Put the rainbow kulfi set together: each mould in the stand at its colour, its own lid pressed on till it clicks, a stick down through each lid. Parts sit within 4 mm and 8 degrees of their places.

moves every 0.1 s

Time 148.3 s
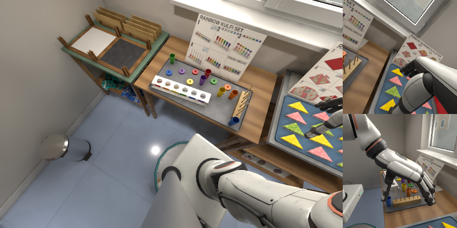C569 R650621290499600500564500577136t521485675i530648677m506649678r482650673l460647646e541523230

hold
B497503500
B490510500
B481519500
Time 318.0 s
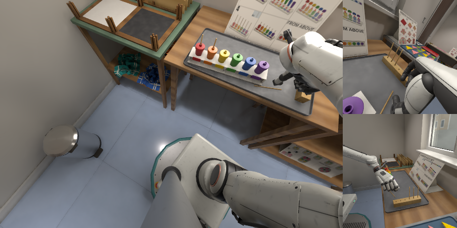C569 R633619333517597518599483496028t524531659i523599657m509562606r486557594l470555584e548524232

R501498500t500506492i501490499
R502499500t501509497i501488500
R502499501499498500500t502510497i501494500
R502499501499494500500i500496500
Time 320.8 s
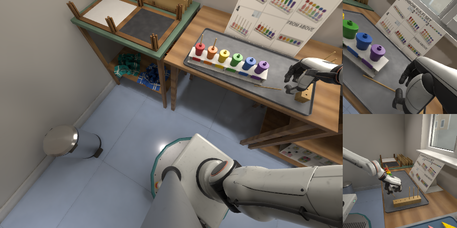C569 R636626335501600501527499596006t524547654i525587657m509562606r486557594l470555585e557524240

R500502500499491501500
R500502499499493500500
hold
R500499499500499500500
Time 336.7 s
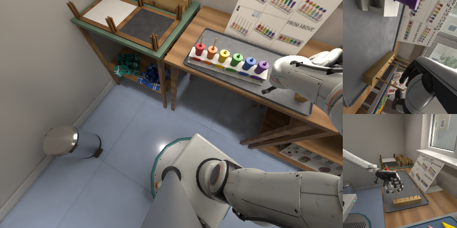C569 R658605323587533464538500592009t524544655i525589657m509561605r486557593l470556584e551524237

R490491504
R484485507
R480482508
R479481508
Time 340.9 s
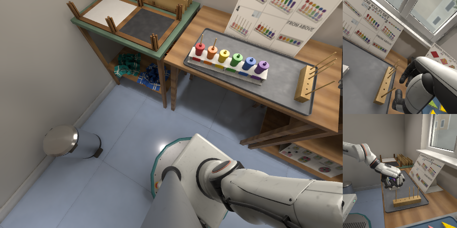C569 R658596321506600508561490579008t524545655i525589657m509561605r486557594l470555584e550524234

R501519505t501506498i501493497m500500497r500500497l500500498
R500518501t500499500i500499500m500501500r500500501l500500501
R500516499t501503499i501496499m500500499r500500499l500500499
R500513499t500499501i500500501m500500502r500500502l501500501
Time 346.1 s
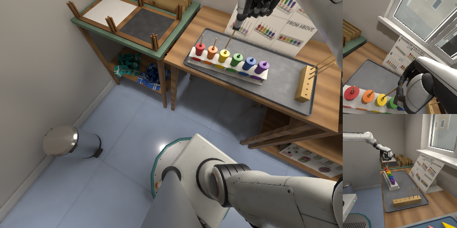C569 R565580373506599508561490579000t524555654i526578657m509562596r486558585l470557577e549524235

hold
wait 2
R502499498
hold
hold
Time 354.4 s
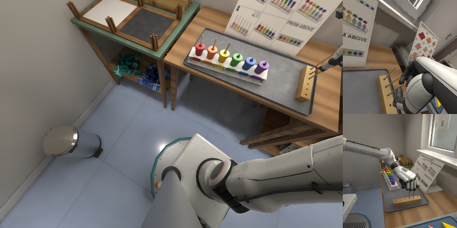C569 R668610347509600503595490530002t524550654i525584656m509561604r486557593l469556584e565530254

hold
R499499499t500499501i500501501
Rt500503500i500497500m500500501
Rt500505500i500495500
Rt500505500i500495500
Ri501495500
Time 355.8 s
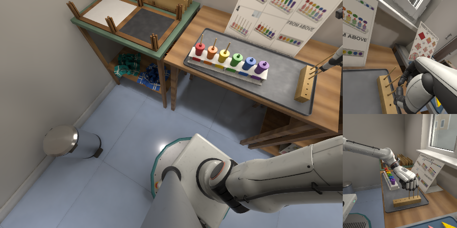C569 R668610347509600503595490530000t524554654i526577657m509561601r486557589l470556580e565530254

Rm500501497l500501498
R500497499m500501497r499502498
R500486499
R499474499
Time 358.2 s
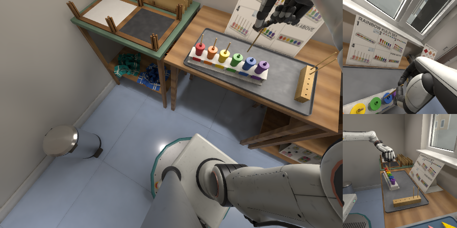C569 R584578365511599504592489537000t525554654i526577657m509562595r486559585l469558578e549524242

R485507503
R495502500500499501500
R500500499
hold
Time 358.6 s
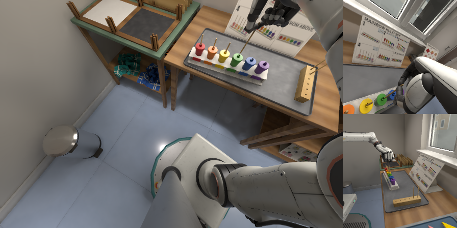C569 R580580366510599504592489538000t525554654i526577657m509562595r486559585l469558578e548524243

hold
hold
R501499499
hold
R501499499
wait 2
R502504499
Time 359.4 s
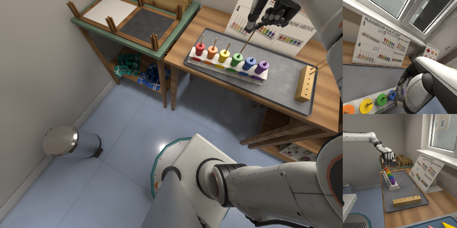C569 R580580366510599504592490538000t525554654i526577657m509562595r486559585l469558578e548524243

R504508500
R503508500
R501506499
R500506499
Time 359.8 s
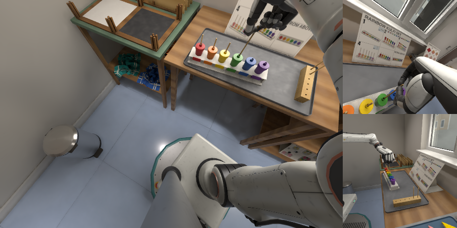C569 R581584366509599504592490538000t525554654i526577657m509562595r486559585l469558578e548524243

R500505499
R501503499
hold
hold
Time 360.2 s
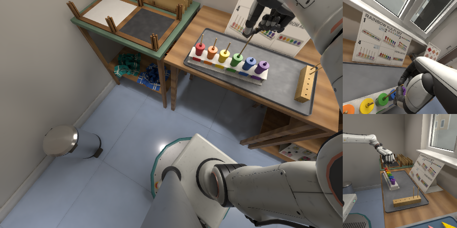C569 R581585366510599504592490538000t525554654i526577657m509562595r486559585l469558578e548524243

hold
R500504499
R499510498
R499518498
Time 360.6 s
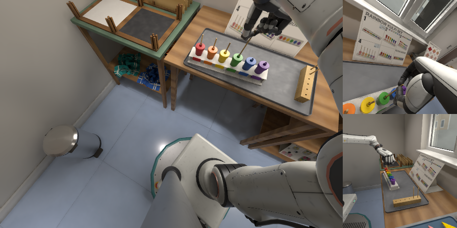C569 R581589366510599504592490538000t525554654i526577657m509562595r486559585l469558578e548524243

R499522498501500499500
R499526498501500498500
R499525498
R499523498501500499500
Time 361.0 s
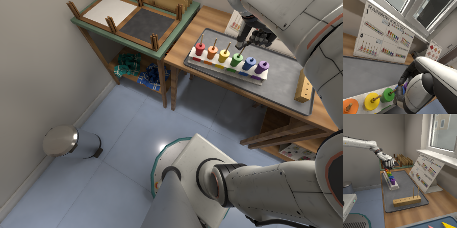C569 R580600366512599505592487538000t525554654i526577657m509562595r486559585l469558578e548524243

R500519499
R500512499t500502499i501497498l501500499
R500508499
hold
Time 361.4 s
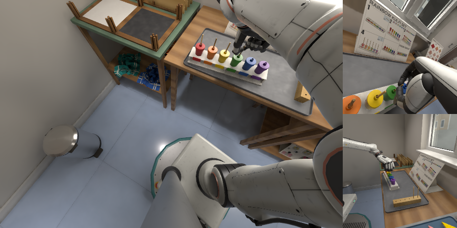C569 R580605366512599505592487538000t525554654i527577656m509562595r486559585l470558577e548524244

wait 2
R501500499t500501500i500499500
Rt501500500i500499500
Rt500499500i500501500
R500498499t500498500i500502500
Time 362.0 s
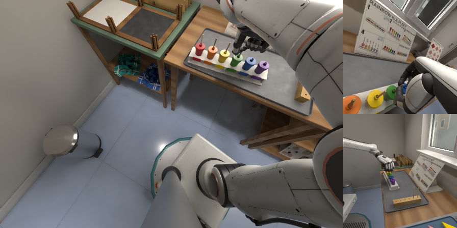C569 R580605366512599505592487538000t525553654i527577657m509562595r486559585l470558577e548524244

R500487499t500498500i500503500
R502475499t500497500i500503500
R508470497t500492500i499509500m500500504r500500503l500499502
R517474496t500494500m500500507r500498504l500500504
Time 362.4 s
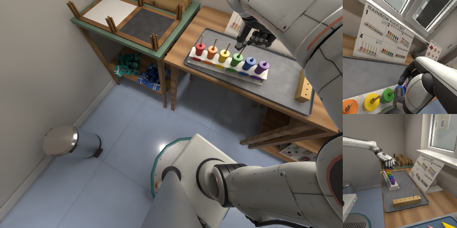C569 R581597366512599505592487538002t525549654i526583657m509562596r486559586l469557577e548524242

R533480494500501500500i499506500m499500507r500498506l500500504
R547488491t500499500i499502500m499500505l500500502
R553495489500501501500r500500503l500500502
R554498489500502500500m500500502r500500503
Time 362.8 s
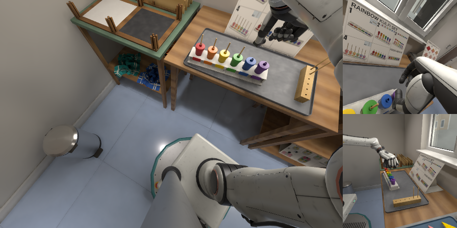C569 R599591362511599505592488537009t524545654i525589657m509562604r486557592l469557582e550524240

R555499489l501499502
R555499489500502499500
R556499489500502500500l501499501
R556499489500502500500l501499501
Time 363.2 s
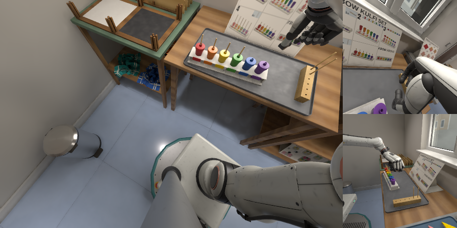C569 R623591358510599504593490535009t524545654i525589657m509562605r486557594l469556584e552524243

R555499489501502499500
R555500489501502499500
R555500489500502499500
R556501489500502499500
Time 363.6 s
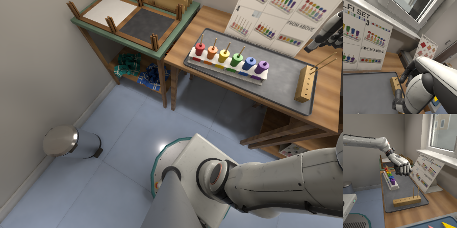C569 R646591354509600503594491533009t524545654i525589657m509562605r486557594l470555584e558526248

R555502490500502499500
R552503490500502498500
R542507491
R532509493501501499500
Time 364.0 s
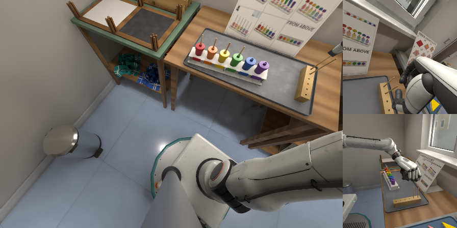C569 R667596352509600502595491531009t524545654i525589657m509562605r486557594l470555584e565531257

R517506497501501499500
hold
hold
R499500499
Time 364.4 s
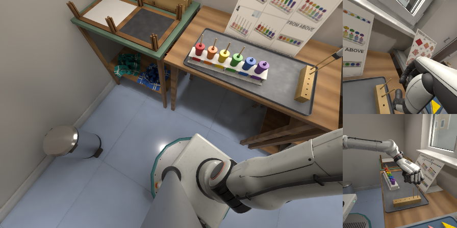C569 R672597352509600503595491530009t524545654i525589657m509562605r486557594l470555584e567531258

hold
R501503500i500499499
R503509502t500504499i500496498m500500499r500500498l500500499
R504516502t500502500i500497500m500500501r500501500l500500501
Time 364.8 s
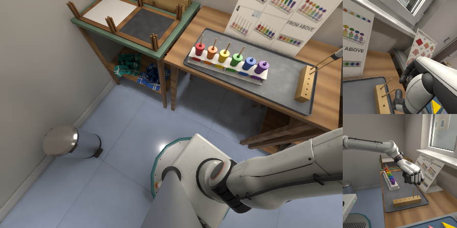C569 R673596350509600503595490530009t524545654i525589656m509562605r486557594l470555584e569529256

R502518501t500502499i500498499m500500501l500500501
R500516500t500507497i501493497m500500497r500501497l500501498
R499515499t500498500i500499500m500501500r500499500l501500500
R499512499t500502499i500496499m500501499r500500499l501500499
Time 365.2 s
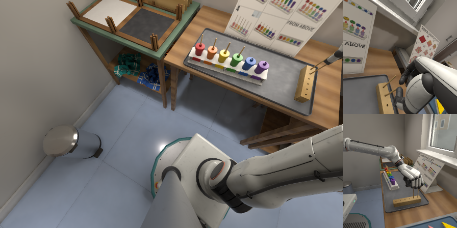C569 R673607353509600503595490530000t525550652i526583655m509561603r486557592l470556583e569532259

R500507499t500498502i500501502m500500503r500500502l500499501
R500504499t500502501i500498500m500500501r500500499
Rt500499501i500501501m500500502r500500501l500500501
hold
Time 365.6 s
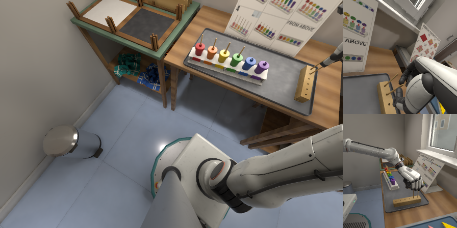C569 R673610353509600503595490530001t525550654i526583656m509561605r486557593l469555584e569533260

Rt500499501
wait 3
R499498499
hold
hold
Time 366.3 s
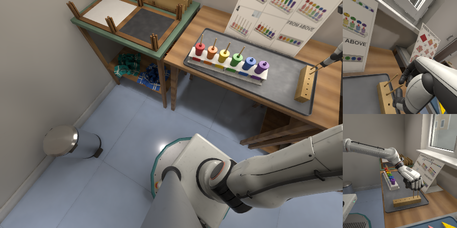C569 R673609353509600503595490530003t524549655i526584656m509562606r486557594l469556585e569532260

hold
Rt500503500i500498500
R499499499t500506500i500495500
hold
Rt500504500i501495500
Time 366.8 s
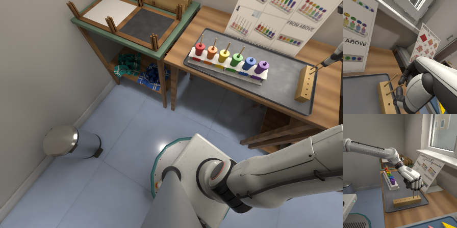C569 R673610353509600503595490530000t525554655i526580657m509562606r486557594l469556585e569532260

Rt500503500i501495500
Rt500499500i500498500
Rt500501499i500499499m500500499r500500499l501500499
Rt500502498i500499498m500500496r500500496l501500496
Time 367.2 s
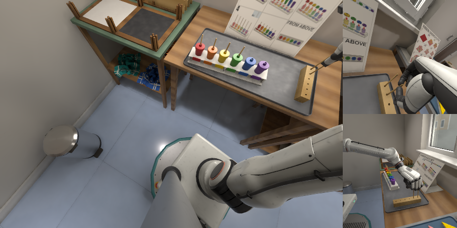C569 R673610353509600503595490530000t524554655i526578657m509562605r486557593l470556584e569532260

Rt500504498i500497498m500499495
Rm500500495r500500496l501500496
Rm500500496r500500496l500501497
Rt501502499m500500496r500501496
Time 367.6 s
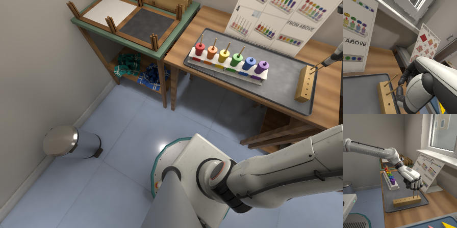C569 R673610353509600503595490530000t524555654i526578656m509562599r486557587l470556579e569532260

Rm500501497l500501498
R500497499
R500487499m500501499r499501499
R499474499
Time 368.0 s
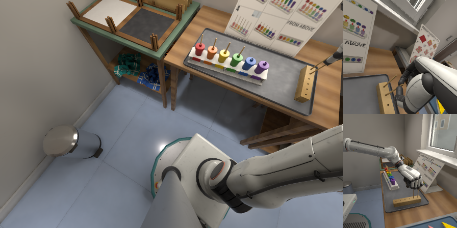C569 R673606353509600503595490530000t525555654i526578656m509563596r486558585l470557577e569532259

R497463499
R493458500
R484459502500499500500
R474463503
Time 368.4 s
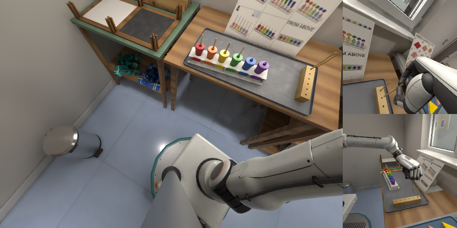C569 R667588350510599504595490531000t525555654i526578656m509563596r486558585l469557577e566530253

R464470504499499500500
R458476504499498500500
R452483505
R449489505500498501500
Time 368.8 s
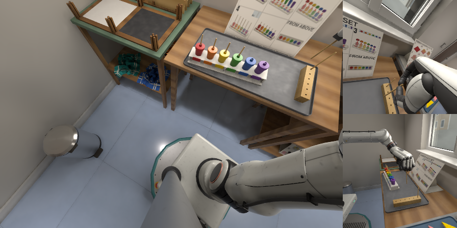C569 R650578353511599503594489532000t525555654i526578656m509563596r486558585l469557577e560526249

R447494506
R447497506500498501500
R448499506499498501500
R447500506499498502500
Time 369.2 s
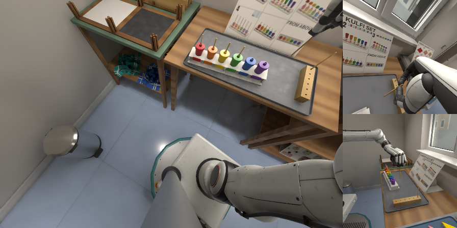C569 R628576356511599504593489535000t525555654i526578656m509563596r486558585l469557577e553524243

R446501506
R447502505500498501500
R447503506
R450504505499498501500
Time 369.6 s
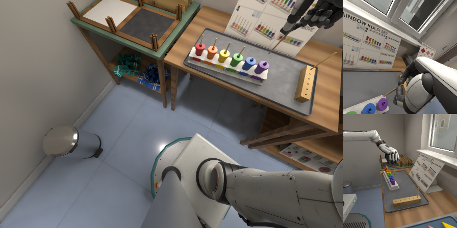C569 R605577359511599504592488536000t525555654i526578656m509563596r486558585l469557577e550524238

R460508504
R471510503
R484508501500499502500
R496503500
